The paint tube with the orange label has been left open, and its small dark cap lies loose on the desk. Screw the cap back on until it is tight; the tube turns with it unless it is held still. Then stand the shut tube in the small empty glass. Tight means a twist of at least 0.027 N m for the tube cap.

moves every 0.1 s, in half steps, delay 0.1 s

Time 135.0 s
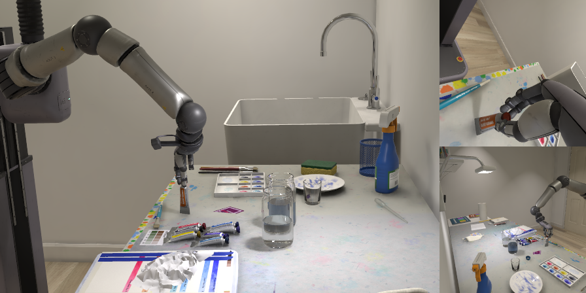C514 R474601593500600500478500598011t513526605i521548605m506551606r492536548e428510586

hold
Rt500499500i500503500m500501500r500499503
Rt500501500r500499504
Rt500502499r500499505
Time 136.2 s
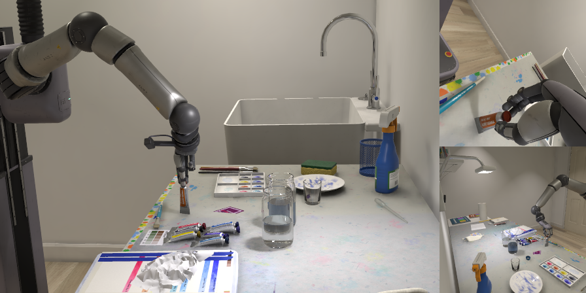C514 R474601592500600500498500600016t513525604i520553605m505554606r492534555e426508584

R499496502500584500500e465460482
R497496503500584500500
R497494503500584500500
R497492503500578500500
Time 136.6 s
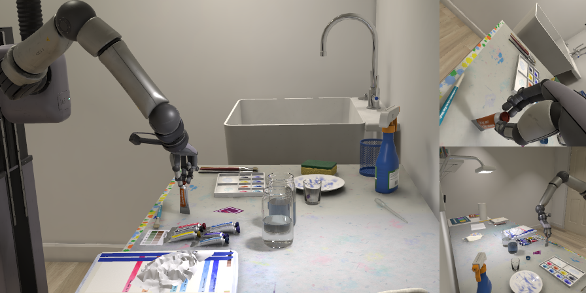C514 R474601592500600500539500592016t513525604i520553605m505554606r492534555e420501580

R499490502500570500500
R499492502500548500500
hold
R499498502499510502500
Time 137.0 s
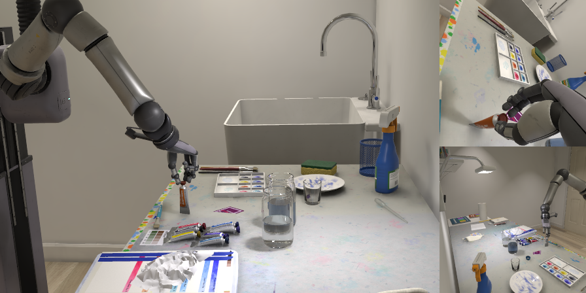C514 R474600592500600500574500567016t513525604i520553605m506554606r492534555e414497577

hold
hold
hold
R497498500t499504500i500495500m500495500
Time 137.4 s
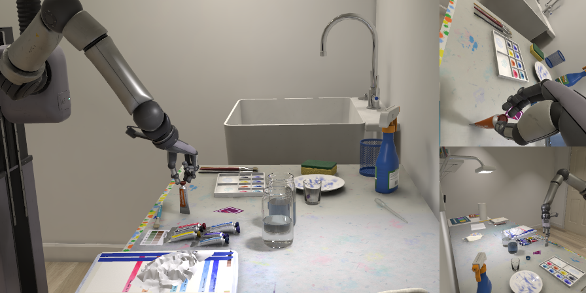C514 R474600592499600500576501565016t513525604i520553605m505554606r492534555e414497577

R497496500
Rt500504500
Rt501506498i500497499m500496498
Rt501506498r500500499
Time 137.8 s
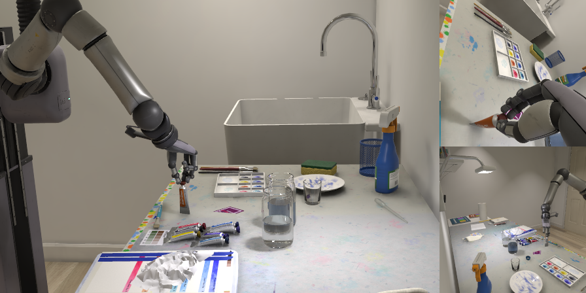C514 R473599592499600500576500565009t513528605i520549606m506550606r492534555e414496577

Rt500507498i499496499m499496498r500500498
R500502500t500505499
R500504500501504498500t500505499m500496499r500500498
R499506502500526497500t501506498i500498499r500500498
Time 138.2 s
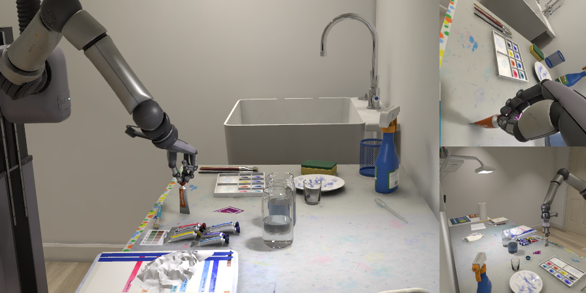C514 R473599592499600500576500565002t513532603i519545605m505548605r492534553e414496577

R500506503498552499500t501507498i500498499m500495498r500500498
R499510504500578500500t501508497i500497499r500500498
R497510503500596503500t501509497m499494497r500500498e427582393
R497510500500608503500t501510496i499497499m499493497r500500498e439600403
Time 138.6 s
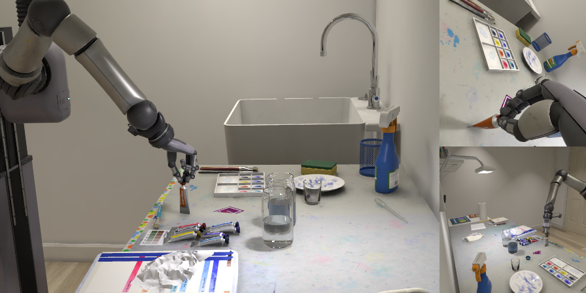C514 R474599593501600500591499540001t513532603i519544604m505548605r492534551e409498570

R498510496500616503500r500500498
R499510494500618500500r500501498
R500510497498620499500m500493497
R500512500498618499500
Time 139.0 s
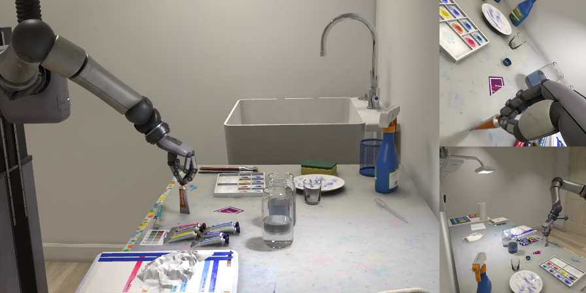C514 R474600592499600500598501478001t512533603i519544604m505549605r492534548e403511559

R499512502498618499500e575512550
R499512502500618500500r500501499e576516556
R499512502500618500500e573518559
R499512502499618502500e569524558
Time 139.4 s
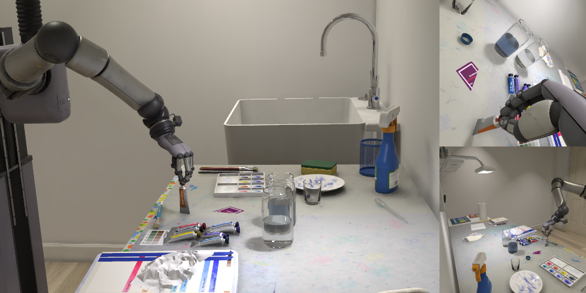C514 R474600592501600501563500422001t512533603i519544604m505549605r492535548e413512565

R499512502499618502500
R499512502499618502500
R499512502499618502500
R497512503500618503500
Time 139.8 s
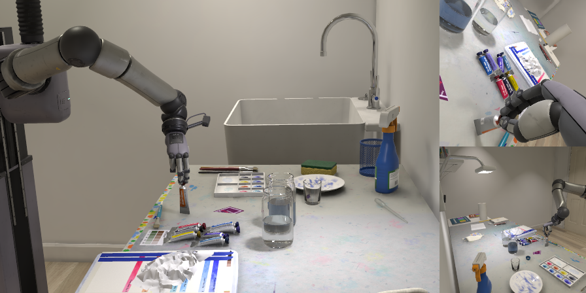C514 R474600592501600500501500400001t512533603i519544604m505549605r492536547e423516574

R497512503502618501500
R497512503502618501500
R497512500500618500500
R497512500500618503500
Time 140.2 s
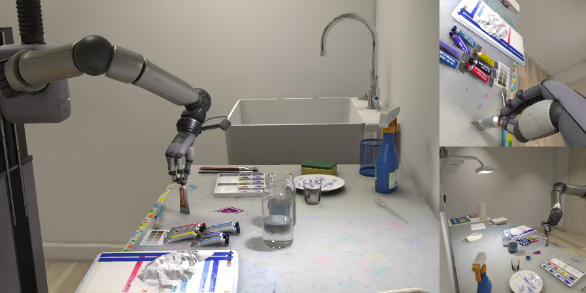C514 R474600592501600500439501421001t512533603i519544604m505549605r492536547e429521580

R499512502500616503500
R499512502500616503500
R499512502500618500500
R497512500500618500500
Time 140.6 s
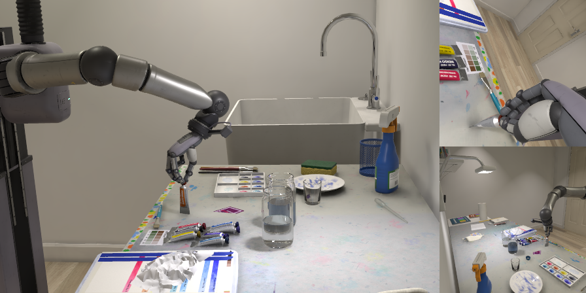C514 R474600592500600500403500475001t512533603i519544604m505548605r492536547e431527583

R498512499500618500500
R498512499502618501500
R498512499502618501500e464518446
R498512499502618501500e452512436
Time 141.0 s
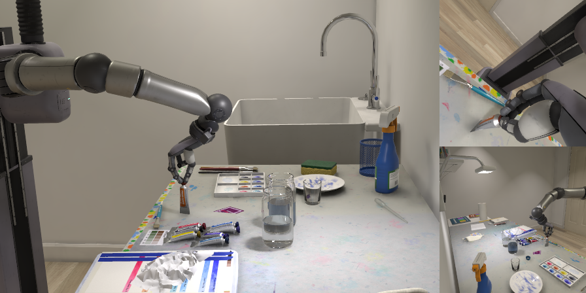C514 R474600592501600500408501540001t511533603i519544604m505549605r492536547e429531578

R498512499502618501500e444510429
R500512500502608501500
R500512500502598501500
R500512500502590501500
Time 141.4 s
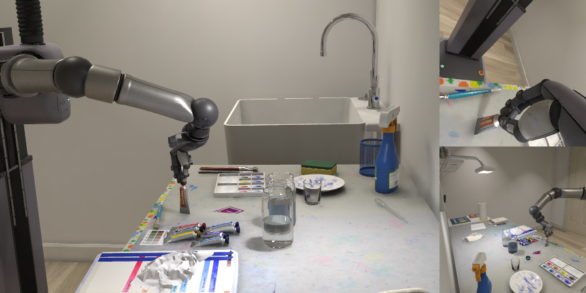C514 R473600592501600500445501583001t512533603i519544604m505549605r492536547e420532567

R500512500502588501500
R501512498502584501500
R501512498500578500500
R500512500500572500500t502506498i500499499m500494497
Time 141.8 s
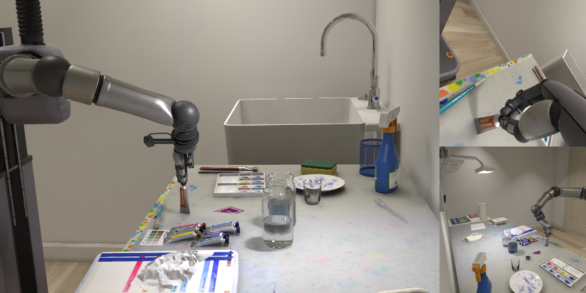C514 R473600592500600500497500600001t511533603i519544604m505549605r492536547e411530559

R500512500500568500500t502502500i500501500m500496499r500500501
R500512500502562501500
R500510500502554501500r500499503
R500510500502538501500
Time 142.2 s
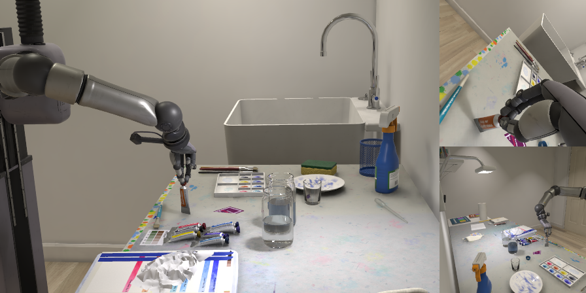C514 R473600592501600500534500594001t511533603i519544604m505548605r492536548e403528554

hold
Rr500500501
hold
hold
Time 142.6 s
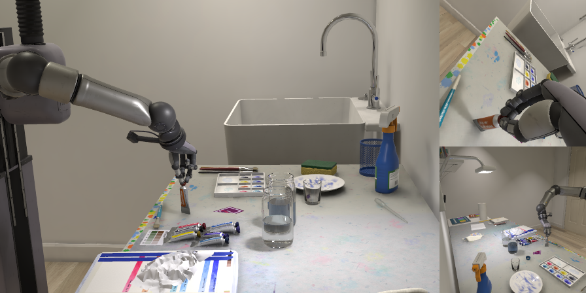C514 R473600592501600501545499589001t511532603i519544604m505548605r492535550e400527553

R500512503499510502500
R501512506499518502500
R499512504499528502500t502503499
R499512504499534502500t503505499i500499500m500496498
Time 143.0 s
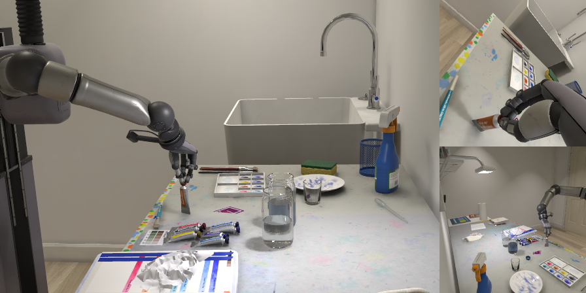C514 R474600592500600500550500586001t511532603i519544604m505548605r492535551e400526553

R499512502500538500500t503506499r500500499
R499512502502538501500
R497512500502536501500t504508498i500498500m500494498r500501498
R497512500500532503500t504508497i500498499
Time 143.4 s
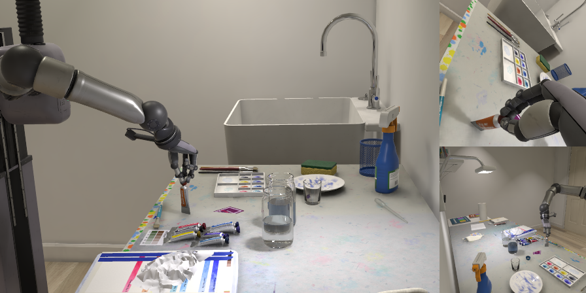C514 R474600592501600500567499574000t509533603i519544604m505549605r492535550e398524553

Rt504506498i500499500m499494498r500501498
Rt504503499i500501500m499496498
R499512502500504500500t504501500i500502501
Rm500497499r500500501
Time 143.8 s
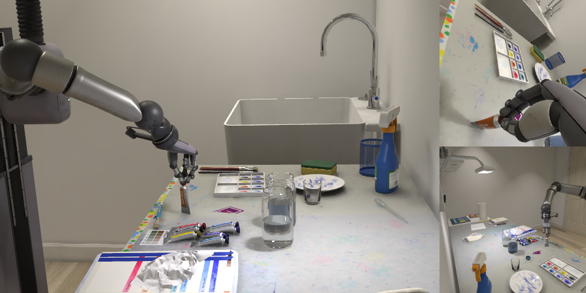C514 R474600592500600500575500566000t509533603i519543604m505549605r492536548e397520553

Rt505502500m500496499r500499501
Rt505504499i500501500m500496498r500500501
R500510503498492506500t504503499r500500501
R507506508494478508500t504498501i500505501m500500499r500499503
